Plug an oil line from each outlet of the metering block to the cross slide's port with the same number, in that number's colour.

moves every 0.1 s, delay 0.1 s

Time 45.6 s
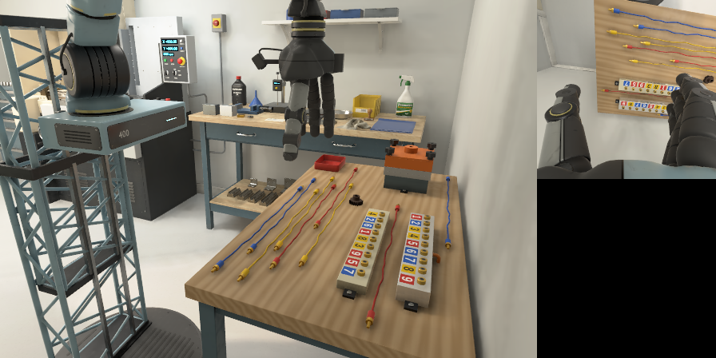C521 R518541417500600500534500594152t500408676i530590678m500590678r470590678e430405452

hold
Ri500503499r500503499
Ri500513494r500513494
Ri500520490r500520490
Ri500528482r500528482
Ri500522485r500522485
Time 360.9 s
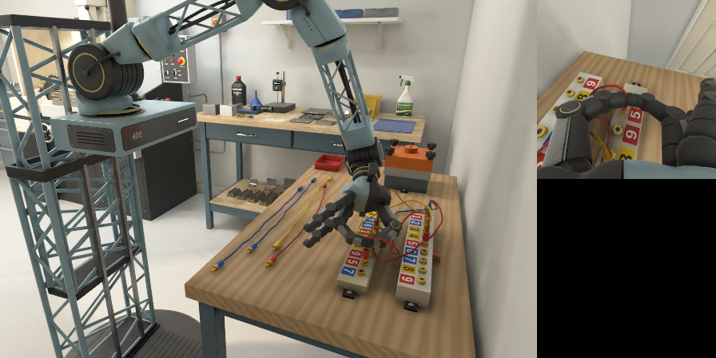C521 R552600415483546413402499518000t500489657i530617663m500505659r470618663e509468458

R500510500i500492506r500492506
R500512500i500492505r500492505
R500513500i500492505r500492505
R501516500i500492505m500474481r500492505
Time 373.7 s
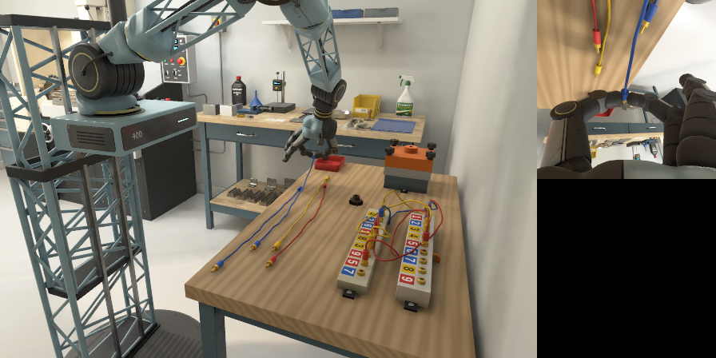C521 R540588558491592538401488506005t500482659i530595676m500510661r470594676e501456450

R493455501484489498500t500515490m500476483
R492457500484489498500t500517489m500474481
R492459500485489497500t500519488m500472479
R492460500485489497500
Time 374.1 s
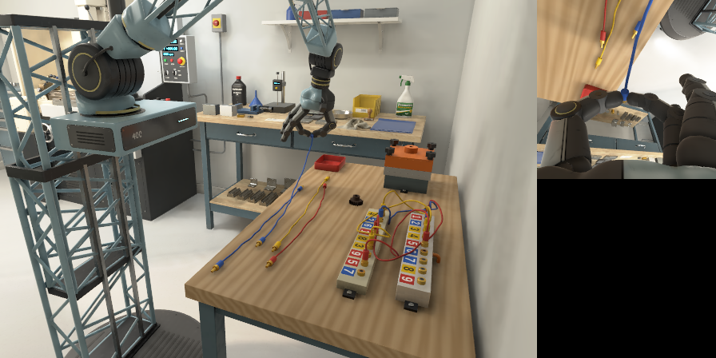C521 R537570558490598515401491492005t500482659i530595676m500510661r470594676e494440462

R491461499484489496500
R491462500485489496500
R491462500485489495500
R491461499485489494500
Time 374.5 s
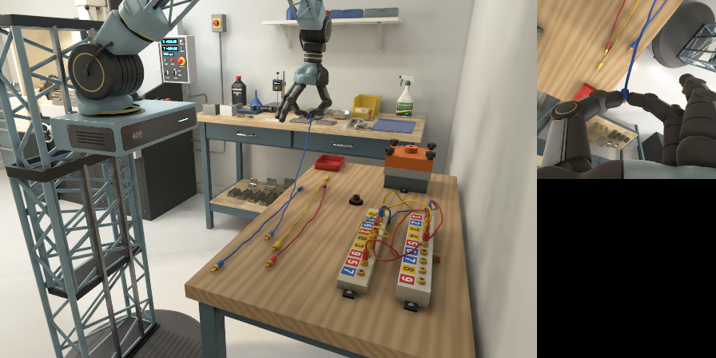C521 R533555557495600495402494480005t500483659i530595676m500510661r470594676e488431471

R490461499485488494500
R490460499486488494500
R491459498486489493500
R491457498487489492500
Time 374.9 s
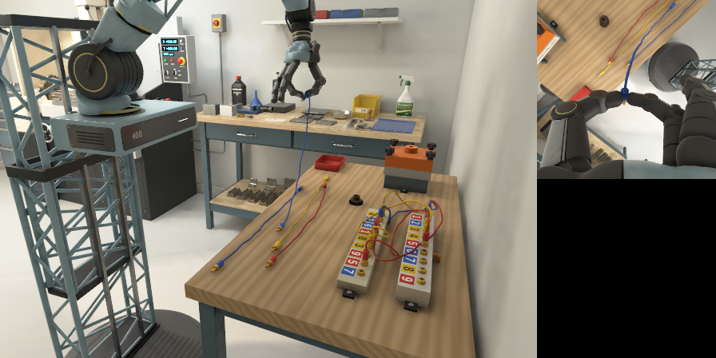C521 R529536556508596473407497462005t500483659i530595676m500510661r470594676e475417483

R490456499487489492500
R491457497488490493500
R493460497490491494500
R494465498492492494500
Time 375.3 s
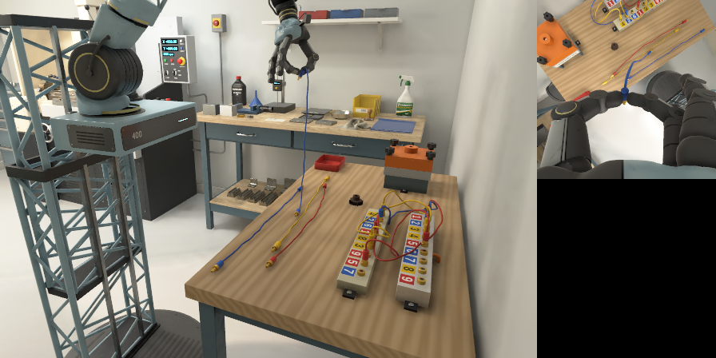C521 R526519555522589461413500450005t500483659i530595676m500510661r470594676e464410487

R495471498493493495500
R498478498495495497500
R499485498497496498500
R500492499t500515490i500498501m500476483r500499501
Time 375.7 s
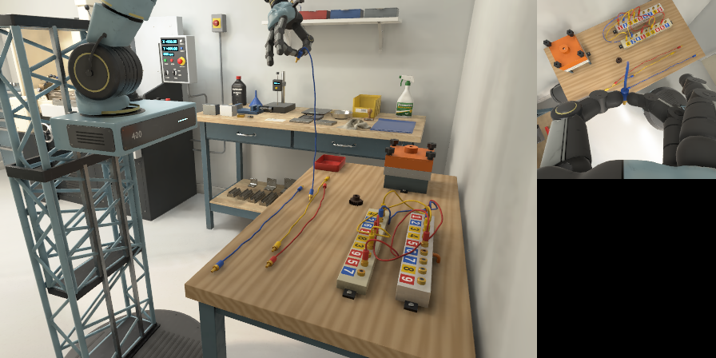C521 R524505554533583455420500440005t500483659i530595676m500510661r470594676e453404489

Rt500512492i500495502m500481487r500495502
R500500500t500509494m500485491r500496502
Ri500499500r500499500
Ri500502499r500502499
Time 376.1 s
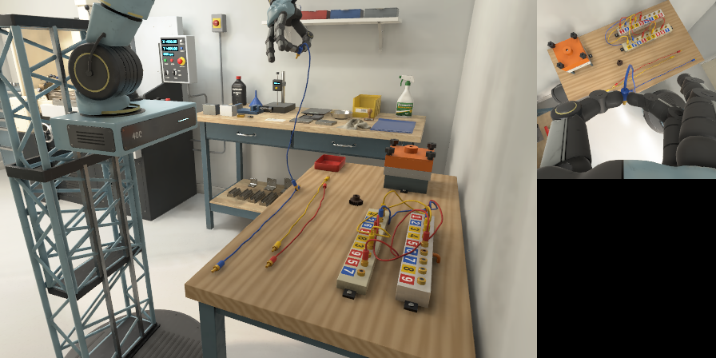C521 R524504554535582455420500439005t500482659i530590678m500510661r470591678e452403489

hold
hold
R499492499498498499500
R499483498497495498500i500502499r500502499e488494497
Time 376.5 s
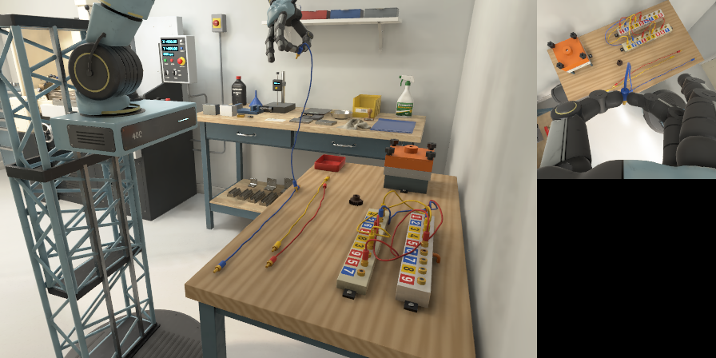C521 R524504554535582455420500439005t500482659i530592677m500510661r470592677e453403489

R498475496496491497500
R500473493496487496500
R502476492497485496500t500510494m500484490
R503481491497484496500t500513492m500480487
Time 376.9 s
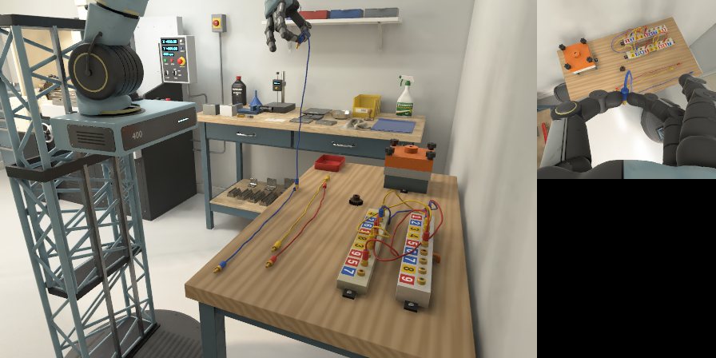C521 R524493552546578457431500427005t500482659i530594676m500510661r470594676e438397487

R506487491498484497500t500514491m500478485
R507492492499485498500t500516489m500475482
R507495492499487499500t500518488m500473480e456490510
R509496492499487499500m500472479e451492519
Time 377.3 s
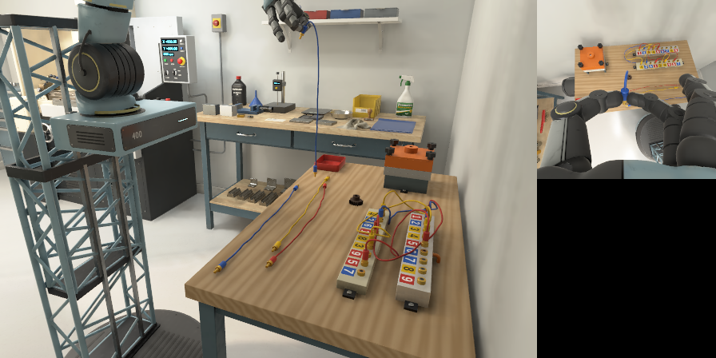C521 R527488548558575466450500414005t500482659i530594676m500510661r470594676e420392488

R511497493500486499500
R513498491500485499500t500519487
R516499489500483498500e460499524
R519500489501482498500
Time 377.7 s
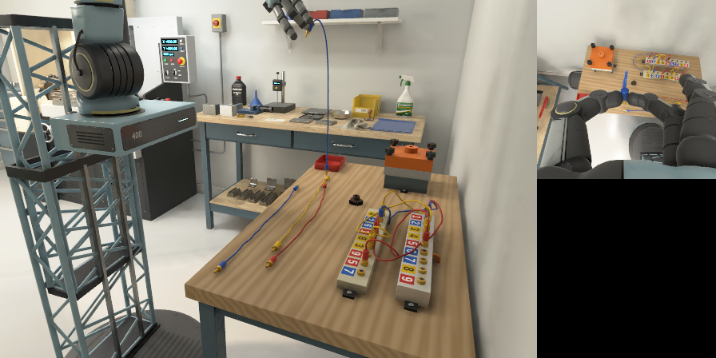C521 R532487545564573477466499406005t500482659i530594676m500510661r470594676e405391495

R521500488501481499500
R523501486501482499500
R524502488501482499500
R523502490501483499500
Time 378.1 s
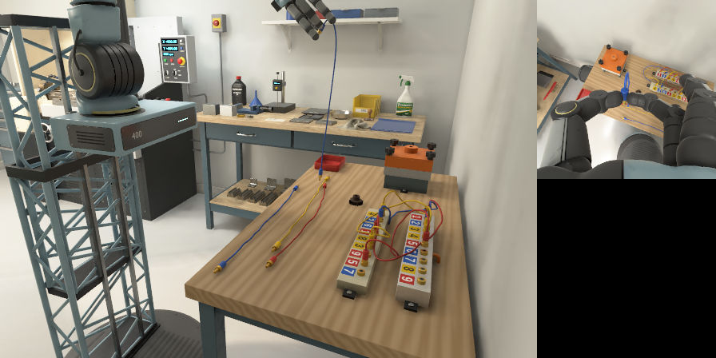C521 R541487541569572495493500400005t500482659i530594676m500510661r470594676e398391498

R521504491501485499500
R519505492500487499500
R517505493500489499500
R511504495500493500500
